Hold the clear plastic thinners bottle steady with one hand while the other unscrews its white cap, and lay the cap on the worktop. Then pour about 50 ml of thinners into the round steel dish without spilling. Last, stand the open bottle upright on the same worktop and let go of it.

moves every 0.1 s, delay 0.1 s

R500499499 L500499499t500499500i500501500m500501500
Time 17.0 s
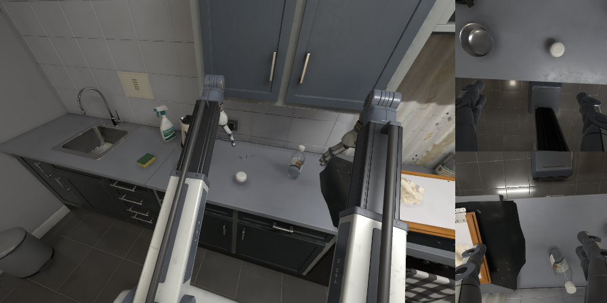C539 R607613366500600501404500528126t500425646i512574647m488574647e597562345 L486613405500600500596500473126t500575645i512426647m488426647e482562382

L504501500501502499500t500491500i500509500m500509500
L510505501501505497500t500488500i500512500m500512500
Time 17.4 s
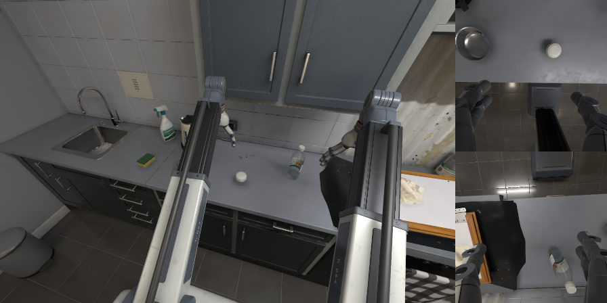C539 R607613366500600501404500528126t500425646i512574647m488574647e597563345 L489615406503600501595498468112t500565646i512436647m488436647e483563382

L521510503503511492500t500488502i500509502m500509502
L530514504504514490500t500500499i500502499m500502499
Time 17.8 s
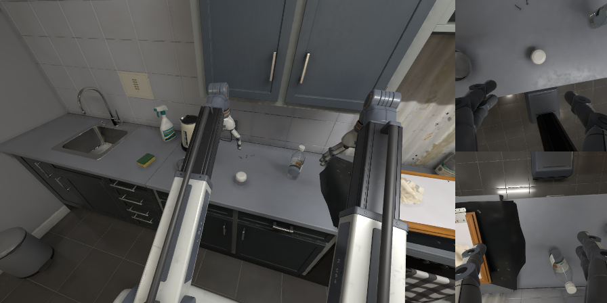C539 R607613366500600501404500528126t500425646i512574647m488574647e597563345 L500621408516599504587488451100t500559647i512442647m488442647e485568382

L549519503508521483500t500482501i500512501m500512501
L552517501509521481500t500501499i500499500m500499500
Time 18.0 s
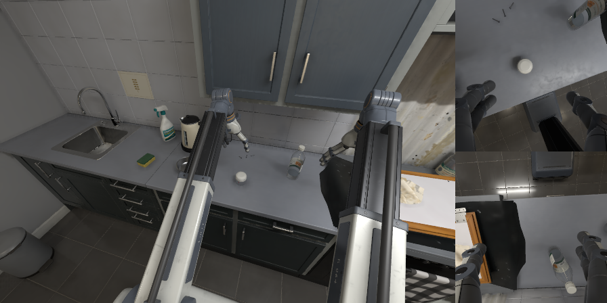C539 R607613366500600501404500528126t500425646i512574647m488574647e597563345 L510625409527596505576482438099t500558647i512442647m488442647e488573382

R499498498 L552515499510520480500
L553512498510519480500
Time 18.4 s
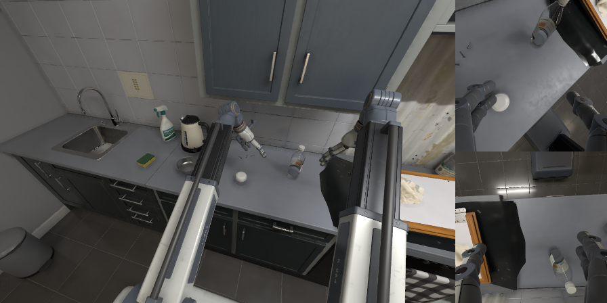C539 R607613366500600501404500528126t500425646i512574647m488574647e597562345 L533631409554584506549474417102t500560646i512441647m488441647e493584381

L552505494513514478500
L551503493513512477500
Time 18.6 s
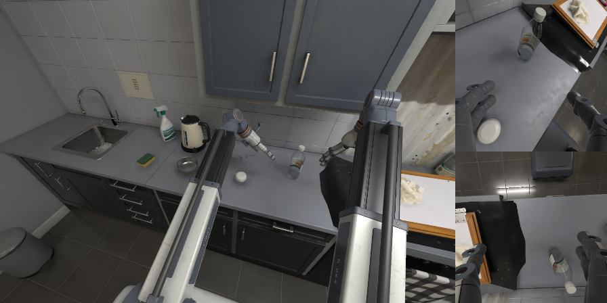C539 R607613366500600501404500528126t500425646i512574647m488574647e597562345 L544633408567574506536475410103t500561645i512441647m488441647e496590381

L549501493514509476500
L547499494515507475500
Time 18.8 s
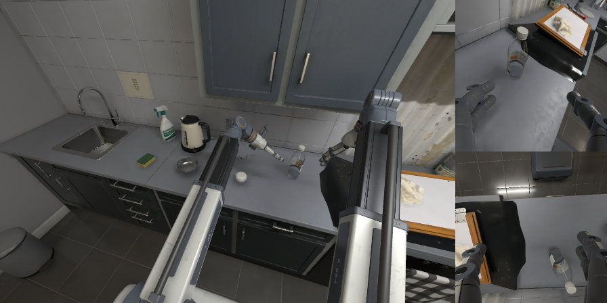C539 R607613366500600501404500528126t500425646i512574647m488574647e597562345 L555633407578562506524478405103t500561645i512441647m488441647e499597379

L544498495515504475500
L540498497515500475500
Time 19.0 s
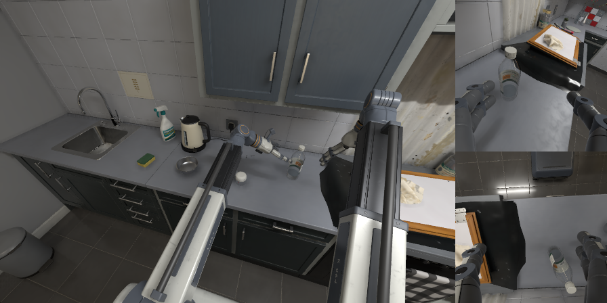C539 R607613366500600501404500528126t500425646i512574647m488574647e597562345 L565633406588547508517485403103t500561645i512441647m488441647e502604377

L534501500515495475500
L528505504514490476500
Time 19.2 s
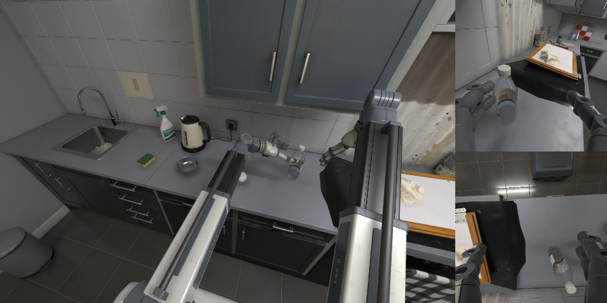C539 R607613366500600501404500528126t500425646i512574647m488574647e597562345 L573632406595530513516493402103t500561645i512441647m488441647e506612375

L520515509512485479500
L513526512510480483500
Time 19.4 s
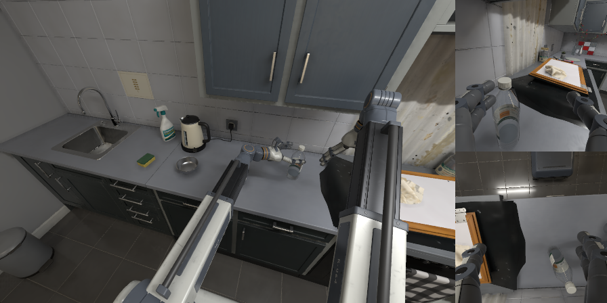C539 R607613366500600501404500528126t500425646i512574647m488574647e597562345 L579634407597512523523499403103t500561645i512441647m488441647e509622371

L504537513506478489500
L498546512502478494500
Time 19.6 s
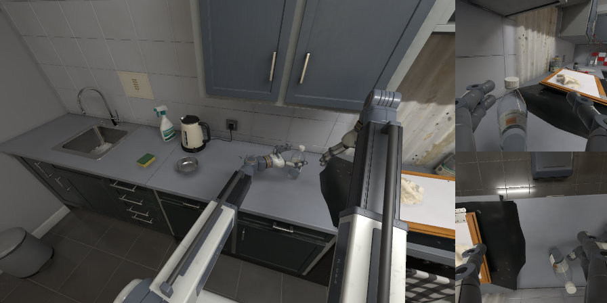C539 R607613366500600501404500528126t500425646i512574647m488574647e597562345 L581641411593500537537501407103t500561645i512441647m488441647e513633367

L496547509500482499500
L497542506499487501500
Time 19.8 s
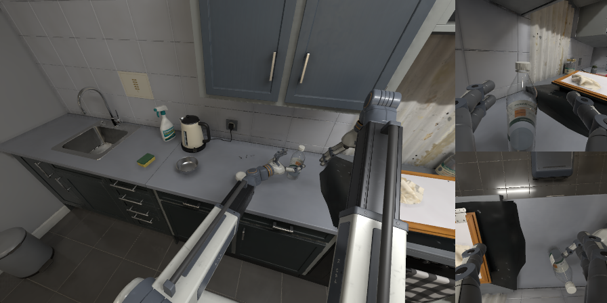C539 R607613366500600501404500528126t500425646i512574647m488574647e597562345 L580651414586497551551500414103t500561645i512441647m488441647e516644362

L499530504498493501500
L500519502499496501500
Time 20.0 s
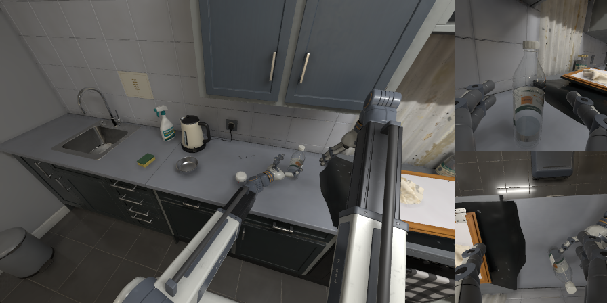C539 R607613366500600501404500528126t500425646i512574647m488574647e597562345 L580660415582499557557500418103t500561645i512441647m488441647e518651359

L500509500
L500502499
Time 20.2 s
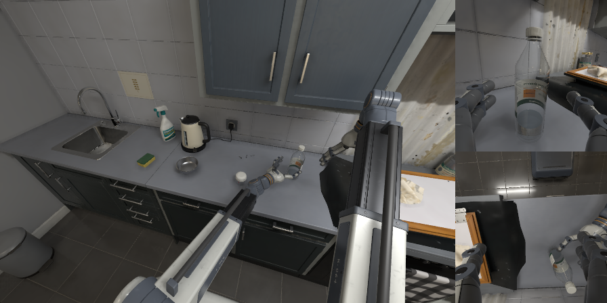C539 R607613366500600501404500528126t500425646i512574647m488574647e597562345 L580663416581500559559500419103t500561645i512441647m488441647e519655358

hold
hold
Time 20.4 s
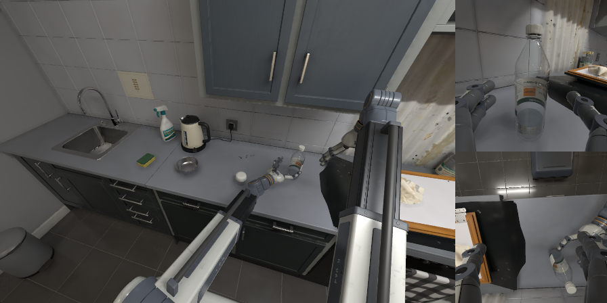C539 R607613366500600501404500528126t500425646i512574647m488574647e597562345 L580664416581500559559500419103t500561645i512441647m488441647e519655358

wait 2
L499497499
L499496498
hold
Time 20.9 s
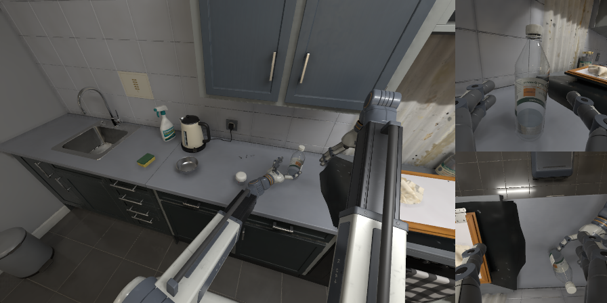C539 R607613366500600501404500528126t500425646i512574647m488574647e597562345 L580664416581500559559500419103t500561645i512441647m488441647e519655358

hold
hold
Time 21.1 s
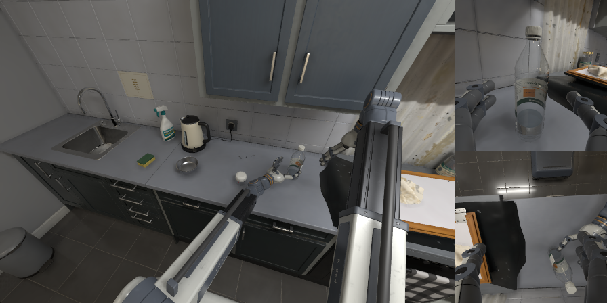C539 R607613366500600501404500528126t500425646i512574647m488574647e597562345 L580663415581500559559500419103t500561645i512441647m488441647e519655358

Rt500507500i500493500m500493500 L503499502t500494500i500504500m500504500
Rt500512500i500488500m500488500 L508500505
Rt500511500i500489500m500489500 L516501511i500504500m500504500
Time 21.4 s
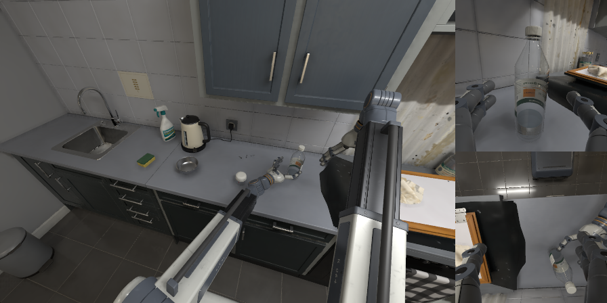C539 R607613366500600501404500528126t500427646i512572647m488572647e597562345 L580663416581500559559500419102t500560645i512441647m488441647e519655358

Rt500509499i500490499m500490499 L522501516i500504500m500504500
Rt500507500i500490500m500490500 L527501520t500499500i500504500m500504500
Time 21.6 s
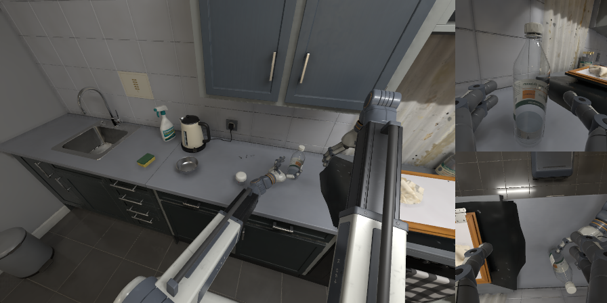C539 R607613366500600501404500528110t500436646i512563647m488563647e597562345 L583664418581500559559500419095t500556645i512444647m488444647e522655361

Rt500506500i500489500m500489500 L529500521t500498500i500504500m500504500
Rt500506500i500488500m500488500 L529499520t500497500i500504500m500504500
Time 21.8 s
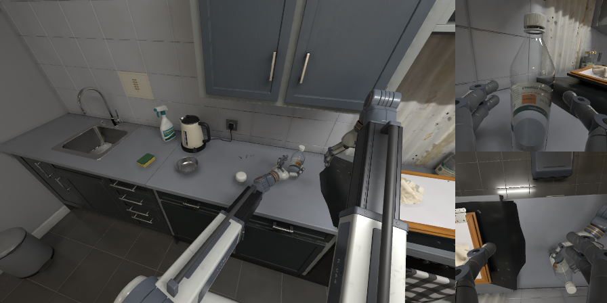C539 R607613366500600501404500528099t500441646i512557647m488557647e597562345 L589664422581500559559500419092t500555645i512446647m488446647e527656365

Rt500507500i500489500m500489500 L525499518t500497500i500505500m500505500
Rt500507500i500489500m500489500 L518499513t500497500i500505500m500505500
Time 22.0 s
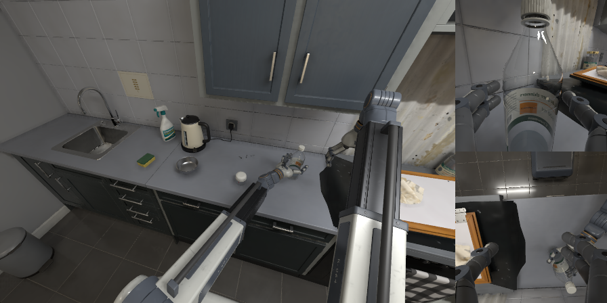C539 R607613366500600501404500528088t500444646i512550647m488550647e597562345 L595665427581500559559500419088t500554645i512449647m488449647e533657370

Rt500508500i500488500m500488500 L511498507t500497500i500505500m500505500
Rt500508500i500488500m500488500 L505498503t500497500i500505500m500505500
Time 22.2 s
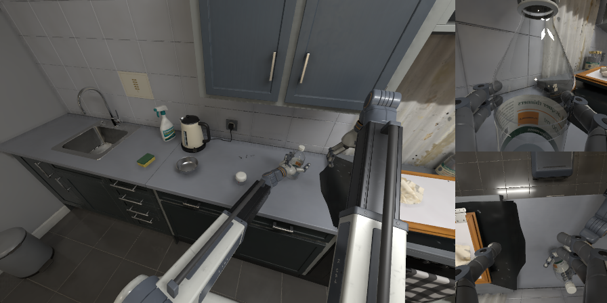C539 R607613366500600501404500528078t500448646i512543647m488543647e597562345 L600665430581500559559500419083t500552645i512452647m488452647e537657373

Rt500509500i500495500m500495500 Lt500497500i500505500m500505500
Rt500509500i500495500m500495500 Lt500496500i500505500m500505500
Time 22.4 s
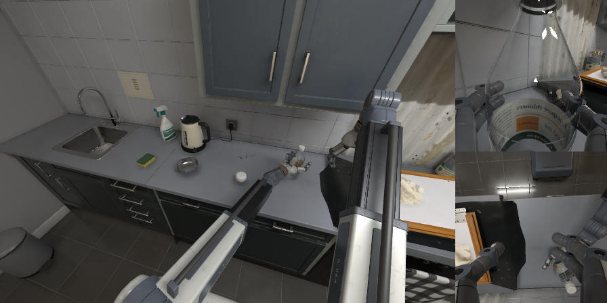C539 R607613366500600501404500528065t500453646i512536647m488536647e597562345 L601665431581500559559500419079t500550645i512454647m488454647e539657374

Rt500511500 Lt500496500i500505500m500505500
Rt500502499i500497499m500497499 Lt500496500i500505500m500505500
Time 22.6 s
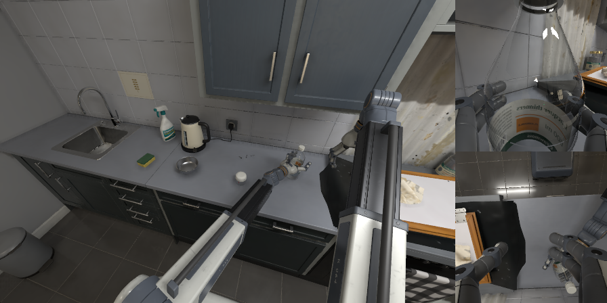C539 R607613366500600501404500528058t500459646i512534647m488534647e597562345 L601665431581500559559500419074t500548645i512457647m488457647e539657374

Rt500508498i500491498m500491498 Lt500496500i500505500m500505500
Rt500502500i500499500m500499500 Lt500495500i500505500m500505500
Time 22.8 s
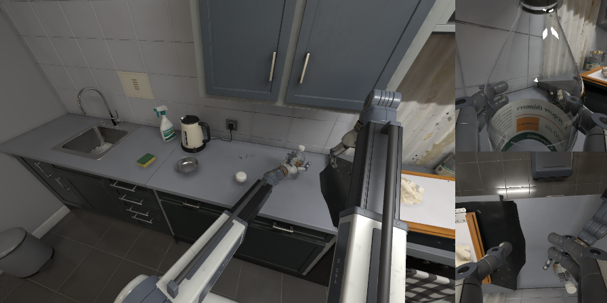C539 R607613366500600501404500528050t500464646i512531647m488531647e597562345 L601665431581500559559500419069t500546645i512460647m488460647e539657374

Rt500510498i500494499m500494499 Lt500495500i500505500m500505500
R497499500500504500500t500501501i500504501m500504501 Lt500495500i500505500m500505500
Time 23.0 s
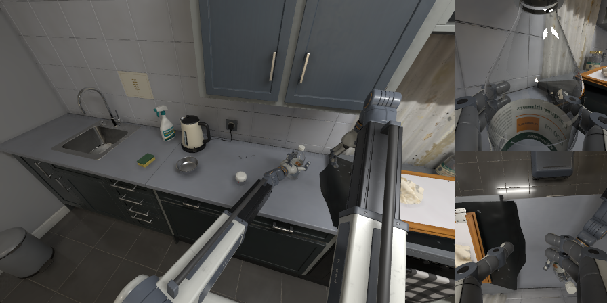C539 R607613366500600501404500528044t500467645i512527646m488527646e597562345 L601665431581500559559500419063t500543645i512463647m488463647e539657374

R495499502500509500500 Lt500495500i500505500m500505500
R492500505500515500500 Lt500495500i500505500m500505500
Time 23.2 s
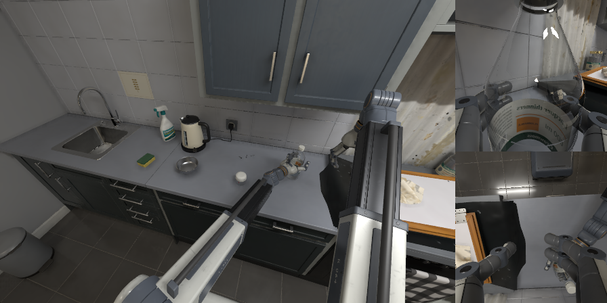C539 R607613366500600501405500530039t500470644i512527646m488527646e596562345 L601665431581500559559500419057t500540645i512466647m488466647e539657374

R489501506500520500500 Lt500495500i500505500m500505500
R485502508500527500500 Lt500495500i500505500m500505500
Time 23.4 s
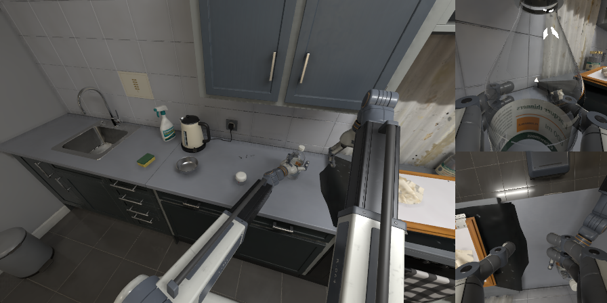C539 R605613367500600501408499540045t500468646i512530647m488530647e595563346 L601665431581500559559500419052t500537645i512469647m488469647e539657374

R482502510500534500500 Lt500495500i500505500m500505500
R480502511500538500500 Lt500495500i500505500m500505500
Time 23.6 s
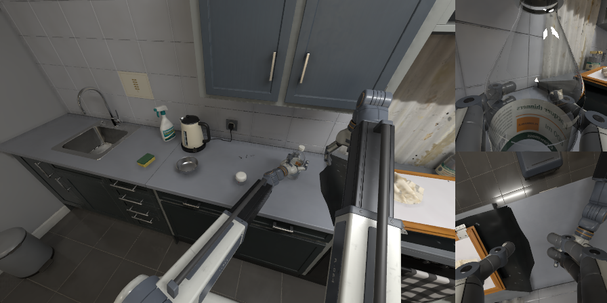C539 R603614369500600501417500556046t500468646i512531647m488531647e593563348 L601665431581500559559500419046t500534645i512471647m488471647e539657374

R479502511500539500500 Lt500495500i500505500m500505500
R479502511501539500500 Lt500495500i500505500m500505500
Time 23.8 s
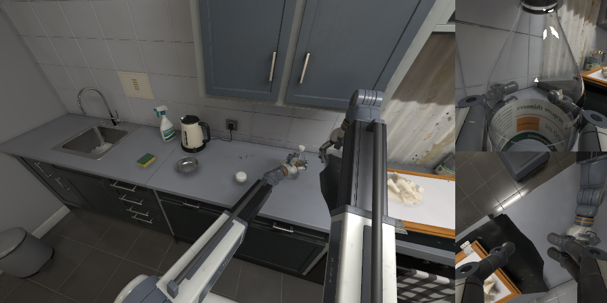C539 R599615371500600500435500576046t500468646i512531647m488531647e590564350 L601665431581500559559500419040t500531645i512474647m488474647e539657374

R479503511501539500500 Lt500495500i500505500m500505500
R479503510500540500500 Lt500495500i500505500m500505500
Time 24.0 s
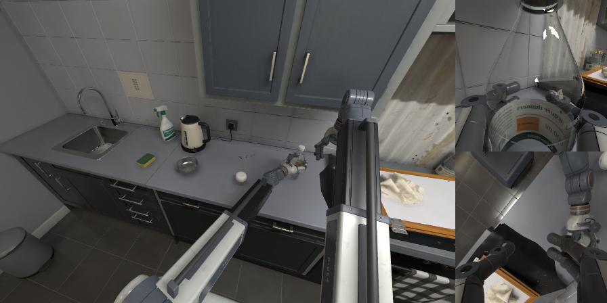C539 R595615374500600500458500591046t500468646i512531647m488531647e586564353 L601665431581500559559500419034t500528645i512477647m488477647e539657374

R478502510500540500500 Lt500495500i500505500m500505500
R478502510500539500500 Lt500498500i500506500m500506500
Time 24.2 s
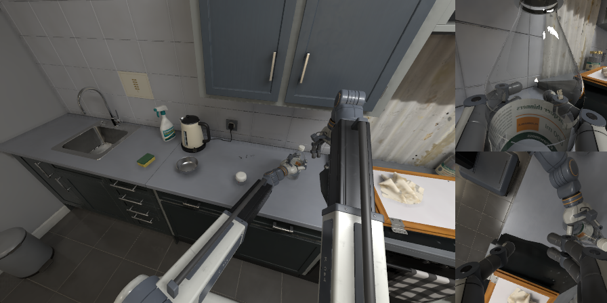C539 R590616376500600500486500599046t500468646i512531647m488531647e583565355 L601665431581500559559500419028t500525645i512480647m488480647e539657374

R479503508501537500500 Li500501500m500501500
R486501505501524500500 Lt500491497i500505498m500505498
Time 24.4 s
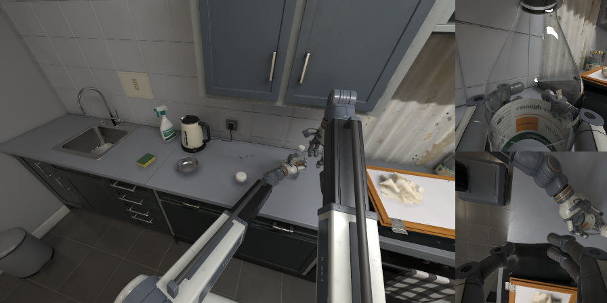C539 R586617379500600500514500599046t500468646i512531647m488531647e579566357 L601665431581500559559500419024t500524646i512483647m488483647e539657374

Lt500483494i500510496m500510496
Lt500479492i500514494m500514494
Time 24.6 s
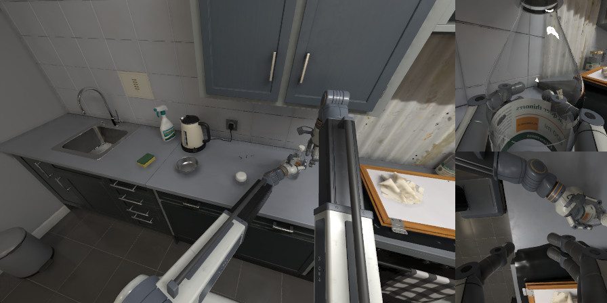C539 R583618380500600500533500594046t500468646i512531647m488531647e576566358 L601665431581500559559500419022t500523645i512484647m488484647e539657374

R500499498 Lt500483493
Lt500484494i500511497m500510497
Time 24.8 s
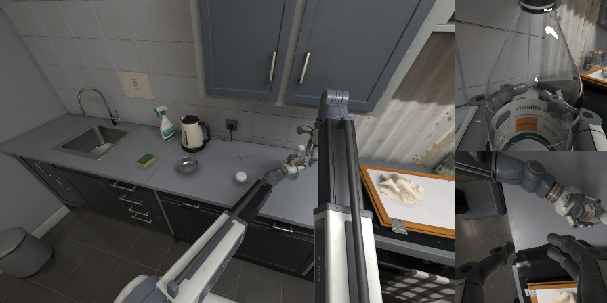C539 R583618380500600501534499594046t500468646i512531647m488531647e576566358 L601665431581500559559500419012t500518643i512488644m488489644e539657374

Li500509498
R499498498
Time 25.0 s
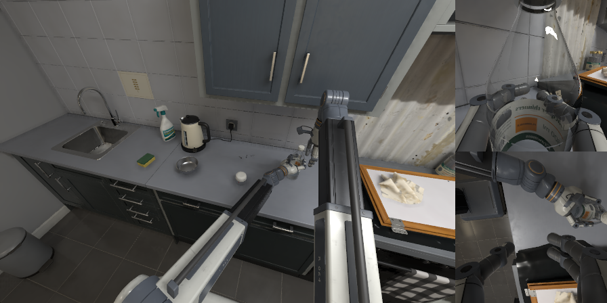C539 R583618380500600501534499594046t500468646i512531647m488531647e576566358 L601665431581500559559500419009t500516643i512490643m488491643e539657374

hold
hold
